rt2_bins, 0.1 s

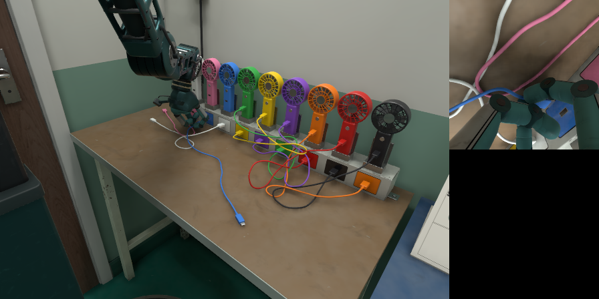R 464 247 10, 34 -2 -94, 94 0 34, 15, tips 0 30 106, 8 4 133, -8 5 133. Base. Camera -111 -419 439, 64 58 -50, 68 -73 1

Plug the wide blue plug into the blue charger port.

0 129 127 129 128 128 128 255 128 128 128 128 128 128 128 128 128 128 128 128
